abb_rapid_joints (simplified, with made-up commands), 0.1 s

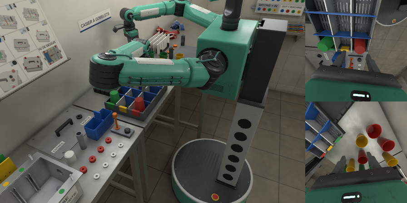R joints 101 21 -94 81 -78 96 -1, 635 -74 1059, -7 -6 -100, 88 -48 -4, 67. L joints 115 52 -112 135 -84 92 -15, 409 251 1015, 3 24 -97, -100 8 -1, 64. Torso joints 624. Base. Camera -105 993 1618, 40 -68 -61, -88 -48 -4
T_ROB_R: MoveAbsJ [100.9,20.9,-93.8,81.2,-78.0,96.3,-1.0], v10, fine, tool0;
T_ROB_R: g_MoveTo 67.0;
T_ROB_L: MoveAbsJ [115.4,51.9,-111.7,134.8,-84.2,91.7,-15.1], v10, fine, tool0;
T_ROB_L: g_MoveTo 64.3;
Set_torso [624.5];
Set_base [0.0,0.0,0.0];

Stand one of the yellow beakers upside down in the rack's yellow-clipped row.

T_ROB_R: MoveAbsJ [100.5,20.5,-94.1,81.3,-79.4,96.4,-6.4], v40, fine, tool0;
T_ROB_R: g_MoveTo 76.1;
Set_base [0.0,-0.1,0.0];
